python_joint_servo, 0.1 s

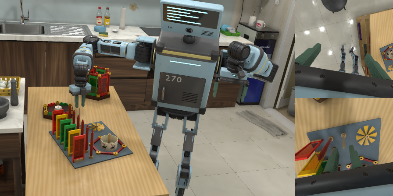R joints 113 104 -106 116 -96 80 -32, 291 -544 164, 0 0 -100, -70 72 0, 26. L joints 125 29 -75 71 -83 115 -134, 549 212 460, 0 0 -100, 0 -100 0, 110. Torso joints 465. Base. Camera 1977 6 1025, -91 -9 -41, -15 98 11
right.servo_j([1.979, 1.815, -1.857, 2.023, -1.678, 1.390, -0.553])
right.gripper.move(0.026)
left.servo_j([2.177, 0.507, -1.317, 1.245, -1.454, 2.012, -2.345])
left.gripper.move(0.110)
torso.move(0.465)
base.move(0.000, 0.000, 0.000)

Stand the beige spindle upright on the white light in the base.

right.servo_j([1.969, 1.810, -1.869, 2.019, -1.684, 1.369, -0.552])
left.servo_j([2.177, 0.507, -1.317, 1.244, -1.455, 2.012, -2.346])
